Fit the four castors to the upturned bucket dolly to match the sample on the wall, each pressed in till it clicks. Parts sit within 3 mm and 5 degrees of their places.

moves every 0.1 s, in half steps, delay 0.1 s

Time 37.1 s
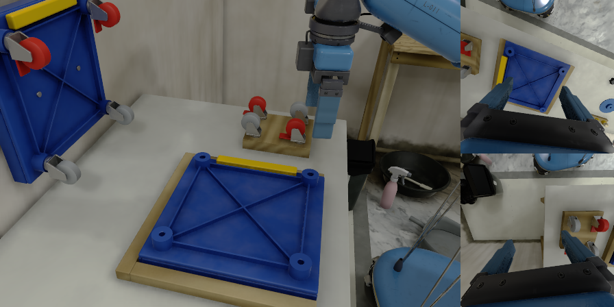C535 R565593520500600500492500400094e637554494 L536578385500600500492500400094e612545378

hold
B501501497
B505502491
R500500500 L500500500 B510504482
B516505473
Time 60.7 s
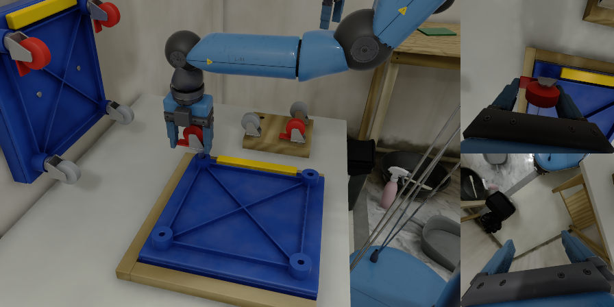C535 R586593569500600500443500418094e635554510 L479623429501600509597501475069e554551403

L502506499
L502496499
L503492498498500497500
L504492500497500495500
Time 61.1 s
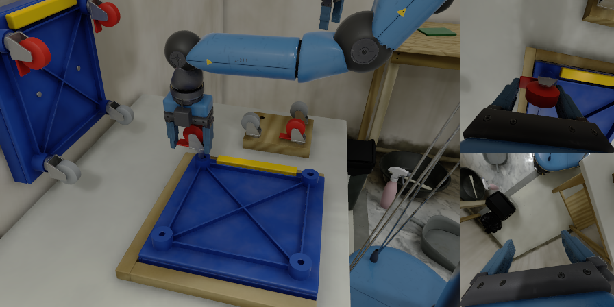C535 R585593569500600500443500418094e635555510 L479623429501600509597501475069e555552403

L503496501498500497500
L502500499
L500506500
L500510500
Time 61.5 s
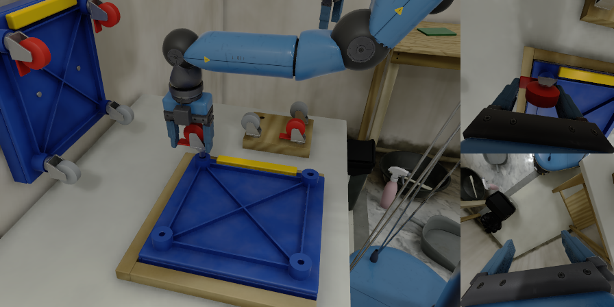C535 R585593569500600500443500418094e635554510 L480622429504600507597498475069e554551403

L500510500
L499510498
L501508497
hold
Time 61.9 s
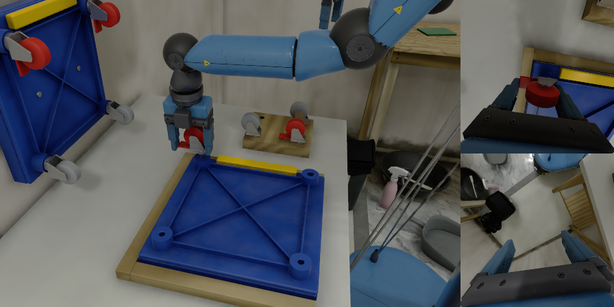C535 R585593569500600500443500418094e635554510 L480625429504600508597498475069e553551403

hold
L501508497
L501516497
L501520497
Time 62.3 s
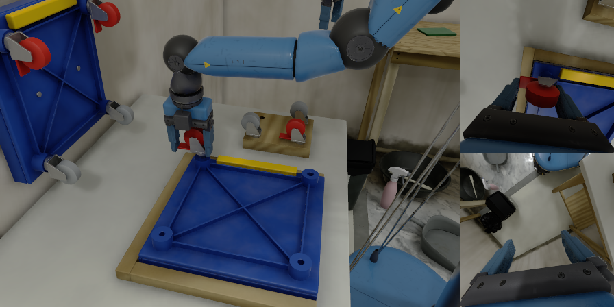C535 R585593569500600500443500418094e635554510 L480626429504600508597498475069e553551403

L501522497
L501520497
L501524497
L501526497
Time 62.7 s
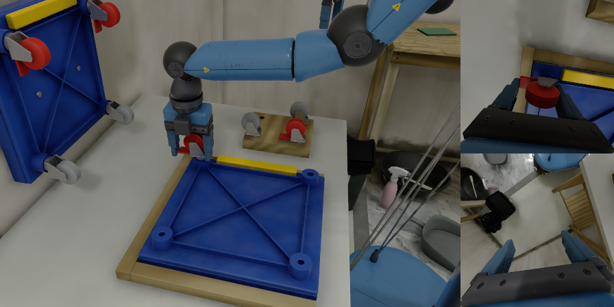C535 R586593569500600500443500418094e635554510 L480628429504600508597498475069e552550404

hold
L501516497
L501506497
L501500497
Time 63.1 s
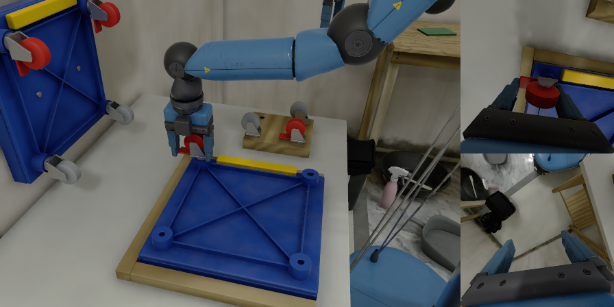C535 R586593569500600500443500418094e635554510 L480628429504600508597499475069e552550404

L501496497
L501494497
hold
hold
L502494499499502498515
